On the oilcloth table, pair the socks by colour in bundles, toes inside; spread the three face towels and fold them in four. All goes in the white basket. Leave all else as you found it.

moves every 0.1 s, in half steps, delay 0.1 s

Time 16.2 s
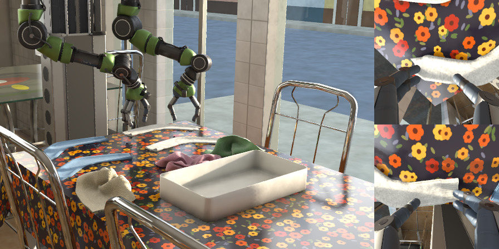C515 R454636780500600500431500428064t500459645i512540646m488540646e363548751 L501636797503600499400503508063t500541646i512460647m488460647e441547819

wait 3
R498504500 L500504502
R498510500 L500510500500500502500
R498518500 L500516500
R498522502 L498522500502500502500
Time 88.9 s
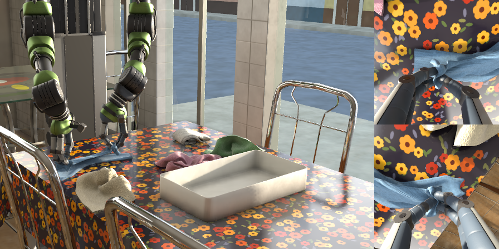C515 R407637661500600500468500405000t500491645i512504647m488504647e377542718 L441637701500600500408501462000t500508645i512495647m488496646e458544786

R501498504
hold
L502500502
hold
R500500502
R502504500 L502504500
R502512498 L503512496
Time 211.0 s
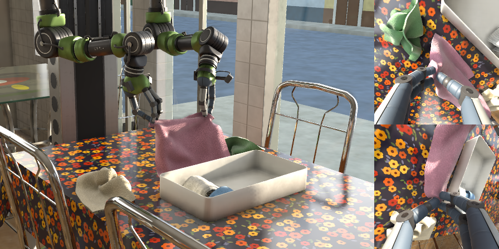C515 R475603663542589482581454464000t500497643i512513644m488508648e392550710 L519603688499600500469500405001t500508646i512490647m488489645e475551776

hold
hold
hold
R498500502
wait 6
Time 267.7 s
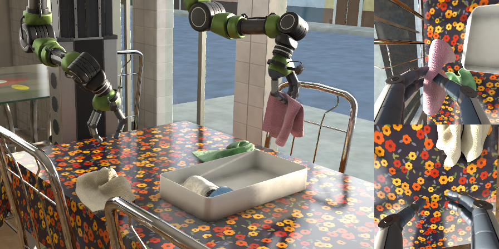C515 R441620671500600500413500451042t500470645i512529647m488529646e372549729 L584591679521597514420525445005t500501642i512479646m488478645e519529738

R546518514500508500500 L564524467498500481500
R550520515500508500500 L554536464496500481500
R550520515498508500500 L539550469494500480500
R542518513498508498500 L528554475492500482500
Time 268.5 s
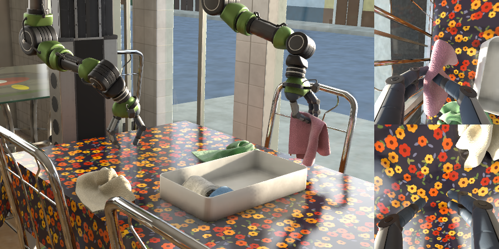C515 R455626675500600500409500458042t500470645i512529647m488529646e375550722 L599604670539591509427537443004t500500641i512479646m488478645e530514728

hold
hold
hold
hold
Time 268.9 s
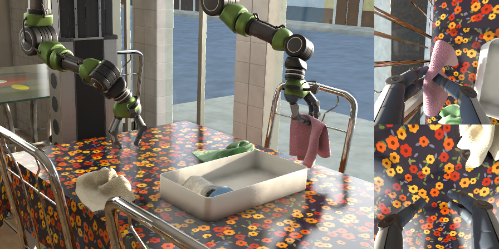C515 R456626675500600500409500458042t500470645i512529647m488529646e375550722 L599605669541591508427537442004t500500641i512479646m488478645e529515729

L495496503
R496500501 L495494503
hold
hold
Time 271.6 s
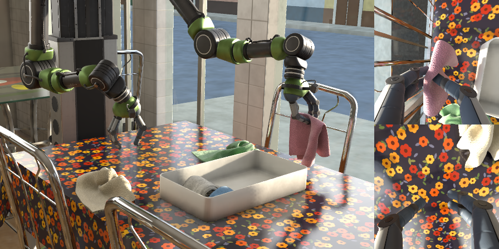C515 R456626675500600500409500458042t500470645i512529647m488529646e374579723 L599604670541591508427537442004t500500641i512479646m488478645e524552733

Re510552492 Le505542495
Re510546492 Le505538495
R498500502e510540492 Le505532495
Re510534492 Le505526495
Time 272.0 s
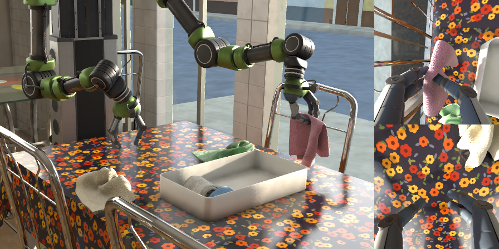C515 R456626675501600500409500458042t500470645i512529647m488529646e375588722 L599604670541591508427537442004t500500641i512479646m488478645e525560732

Re510530492 L498500502e505522495
Le503516496
hold
Re505512495 Le503508496
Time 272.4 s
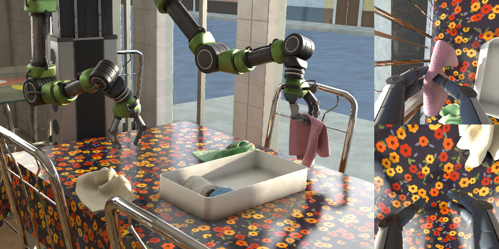C515 R456626675500600500409500458042t500470645i512529647m488529646e376594722 L599605670541591508427537442004t500500641i512479646m488478645e526564732

hold
R498502502
hold
hold
hold
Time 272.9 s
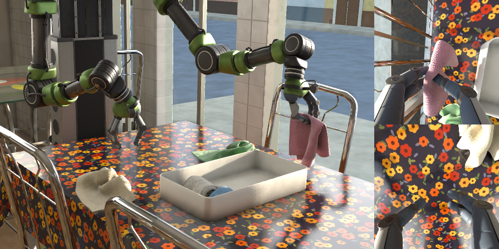C515 R456626675500600500409500458042t500470645i512529647m488529646e376596721 L599605670541591508427537442004t500500641i512479646m488478645e526566732

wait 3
L498506498505500503500
L497516495511500506500
L494528491518502512500
L490536488521502515500
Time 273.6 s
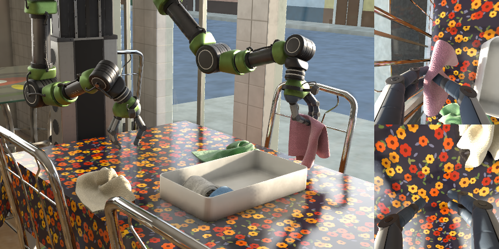C515 R456626675500600500409500458042t500470645i512529647m488529646e376596721 L599606669539591511427538443004t500500641i512479646m488478645e527564730

L481536484518500512500
L472532480513500507500
L464524478
L460518477505500497500
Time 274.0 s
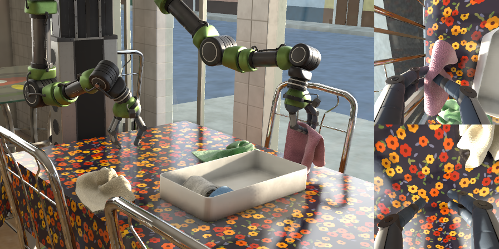C515 R456626675500600500409500458042t500470645i512529647m488529646e376596721 L596613667532592521424538448004t500500641i512479646m488478645e529557725

L458514477503500495500
L458512475503500495500
L457510473503500495500
L459510473
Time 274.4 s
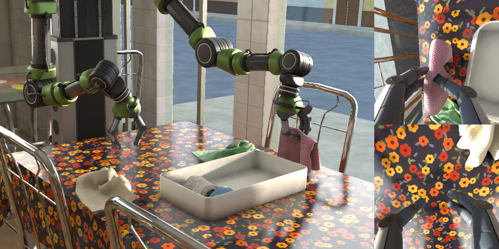C515 R455626675500600500409500458042t500470645i512529647m488529646e376596721 L590616662534591523425541449004t500500641i512479646m488478645e525558722

L456510474503500496500
L458508475503500496500t500482489
L456508474503500496500
L459506473501500496500
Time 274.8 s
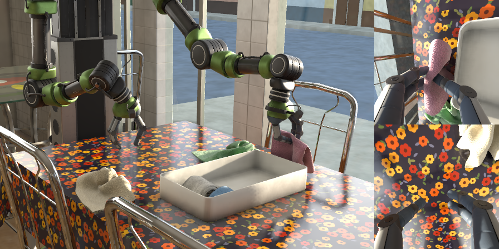C515 R456626675500600500409500458042t500470645i512529647m488529646e376596721 L582618657537590525426544450004t500500641i512479646m488478645e520560719

L458506475501500496500
L464506478501502496500
L469504483
L478502487502500498500
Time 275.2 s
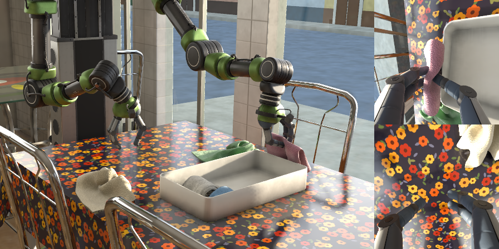C515 R455626675500600500409500458042t500470645i512529647m488529646e376596721 L575619652539589526427546450004t500500641i512479646m488478645e516561718

L485500493
hold
hold
hold
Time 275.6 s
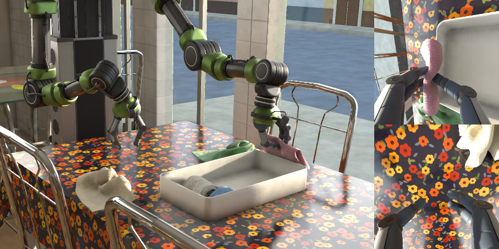C515 R455626675500600500409500458042t500470645i512529647m488529646e376596721 L573620651539588527427547451004t500500641i512479646m488478645e515560717

hold
hold
L500498502
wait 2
L496502499
L491508496
L482516490
L476522487
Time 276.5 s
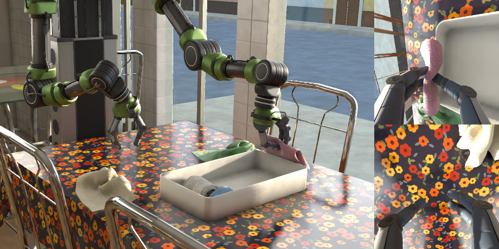C515 R455626675500600500409500458042t500470645i512529647m488529646e376596721 L573620651539588527427547451004t500500641i512479646m488478645e515560716

L473526484
L473526484498500500500
L473526484
L472526486
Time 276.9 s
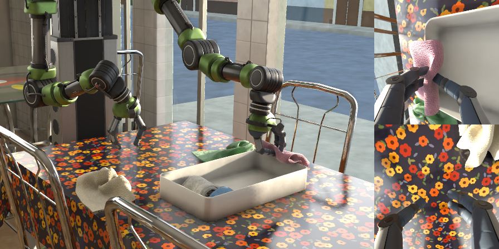C515 R455626675500600500409500458042t500470645i512529647m488529646e376596721 L569625648539588527427547450004t500500641i512479646m488478645e514559715

L473528484498500502500
L473528484
L473526484497500504500
L473524484497500505500
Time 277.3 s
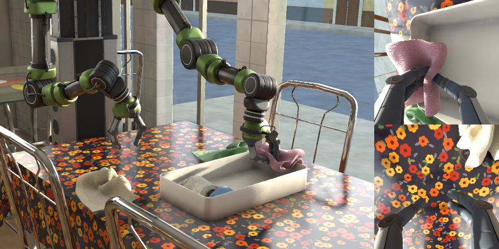C515 R455626675500600500409500458042t500470645i512529647m488529646e376596721 L564631644539589526427546450004t500500641i512479646m488478645e512558712

L471520482494500507500
L469518481494500509500
L469514481492500511500
L467512481491500512500
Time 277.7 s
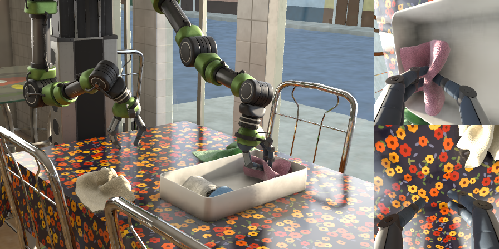C515 R455626675500600500409500458042t500470645i512529647m488529646e376596721 L559634641535590524426543449004t500500641i512479646m488478645e512556710

L468508479489500514500i500521492m500516495
L468508479488502516500
L468508479488502516500
L467508481488500516500
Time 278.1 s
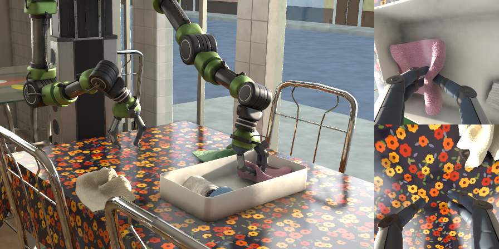C515 R455626675500600500409500458042t500470645i512529647m488529646e376596721 L554637637528594519422534447004t500500642i512479646m488478645e512554709

L469504483488500516500
L473502484489500514500t500481488
L478502489489500512500
L481500492488500508500
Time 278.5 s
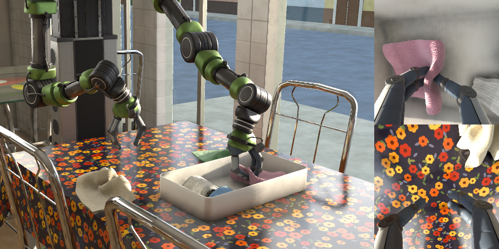C515 R455626675500600500409500458042t500470645i512529647m488529646e376596721 L548638633519597512420523445005t500501642i512479646m488478645e512552708

hold
L494498501
hold
hold
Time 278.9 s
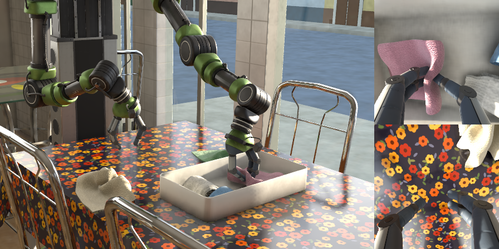C515 R455626675500600500409500458042t500470645i512529647m488529646e376596721 L546639631516598507419517444005t500501642i512479646m488478645e511555710

L496498501t500481488
L494496501t500494495i500511496m500508498
L494496501t500520503i500494500m500493501
L494496501t500536504i500481501m500482502
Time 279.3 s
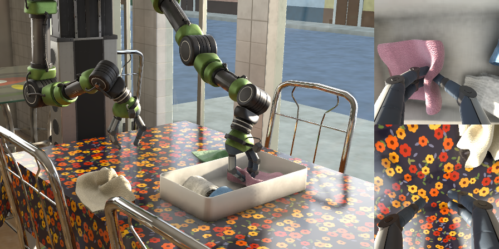C515 R455626675500600500409500458042t500470645i512529647m488529646e376596721 L546638631516598507419517444006t500503642i512480646m488478645e511555710

L494496499t500536503i500478501m500479501
L494496499t500527500m500485500
L494496499t500512499i500493500m500494500
L494496501
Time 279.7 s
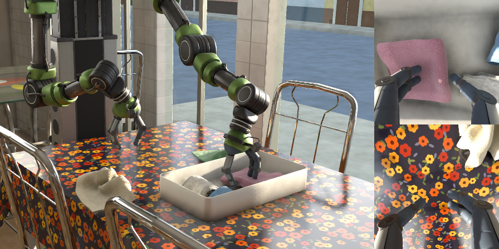C515 R455626675500600500409500458042t500470645i512529647m488529646e376596721 L545638631516598507419517444060t500538646i512461647m488460647e511555709

L492496500
L492496500
L492496498
L494496499
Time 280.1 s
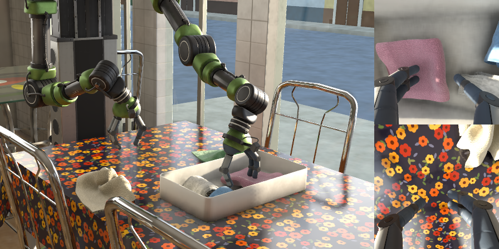C515 R455626675500600500409500458042t500470645i512529647m488529646e376596721 L544638630516598507419517444066t500542645i512459647m488459647e510555709

L494496499
L494496501
hold
hold
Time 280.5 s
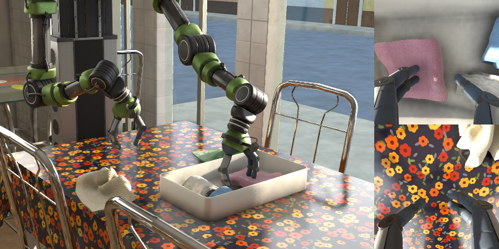C515 R455626675500600500409500458042t500470645i512529647m488529646e376596721 L543638629516598507419517444066t500542645i512459647m488459647e510555709

hold
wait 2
L496488501
L492476500498500502500
L490460500495500503500
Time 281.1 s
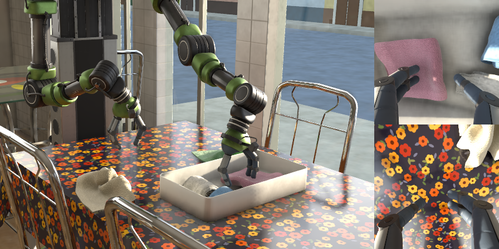C515 R455626675500600500409500458042t500470645i512529647m488529646e376596721 L543637629516598507419517444066t500542645i512459647m488459647e510555709

L489448502495500505500
L495442505494500507500
L498440508496500507500
L504440511496500509500
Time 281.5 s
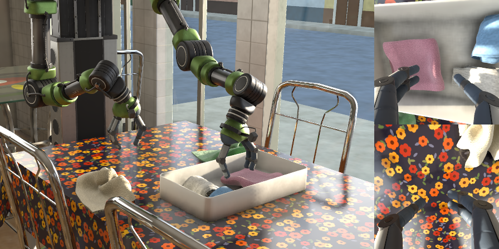C515 R455626675500600500409500458042t500470645i512529647m488529646e376596721 L541630629513599505418513444066t500542645i512459647m488459647e508560713

L507442514496500509500
L513444517496500509500
L515444517496500511500
L516448520498500512500
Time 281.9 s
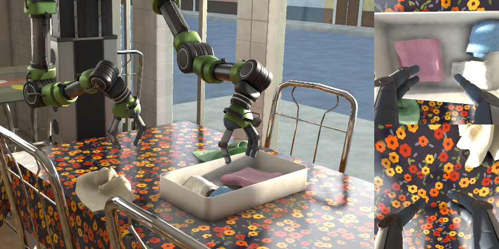C515 R455626675500600500409500458042t500470645i512529647m488529646e376596721 L543620631508600502418508443066t500542645i512459647m488459647e510562715

L518454520498500510500
L517464518498500508500
L514474513499502506500
L508484510
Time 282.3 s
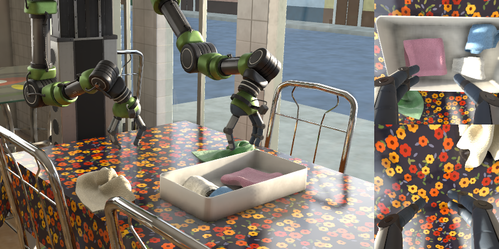C515 R455626675500600500409500458042t500470645i512529647m488529646e376596721 L546611634501600500417501444066t500542645i512459647m488459647e513562717

L503492505500500502500
hold
hold
hold
